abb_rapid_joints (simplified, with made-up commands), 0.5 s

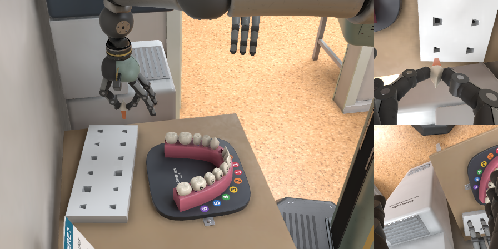R joints 118 12 -99 128 -70 20 118, 337 -2 271, 0 0 -100, 0 100 0, 126, tips 0 -75 145, 23 74 147, 0 74 147, -23 74 147. L joints 93 17 -111 69 -71 9 -33, 628 130 116, 1 -1 -100, 100 8 1, 11, tips 0 16 144, 23 -78 145, 0 -13 146, -23 -78 145. Torso joints 784. Camera 364 1017 790, 9 -77 -63, -99 -12 2
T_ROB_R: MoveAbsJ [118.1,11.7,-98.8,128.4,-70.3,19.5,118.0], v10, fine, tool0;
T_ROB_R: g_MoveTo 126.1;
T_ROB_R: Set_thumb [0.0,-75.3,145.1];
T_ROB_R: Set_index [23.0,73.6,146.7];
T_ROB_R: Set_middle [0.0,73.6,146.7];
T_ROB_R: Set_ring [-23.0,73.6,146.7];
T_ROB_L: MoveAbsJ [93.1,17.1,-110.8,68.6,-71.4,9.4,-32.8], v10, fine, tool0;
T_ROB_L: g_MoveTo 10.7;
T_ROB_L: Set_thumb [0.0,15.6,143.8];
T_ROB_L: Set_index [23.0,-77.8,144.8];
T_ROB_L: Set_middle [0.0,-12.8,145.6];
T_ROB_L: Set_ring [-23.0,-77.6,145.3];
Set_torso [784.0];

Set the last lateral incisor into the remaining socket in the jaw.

T_ROB_L: MoveAbsJ [102.9,25.2,-118.0,91.1,-66.7,10.8,-52.8], v200, fine, tool0;
T_ROB_L: g_MoveTo 0.0;
T_ROB_L: Set_thumb [0.0,-5.9,133.1];
T_ROB_L: Set_index [23.0,-77.4,144.9];
T_ROB_L: Set_middle [0.0,19.8,126.8];
T_ROB_L: Set_ring [-23.0,-77.4,145.2];
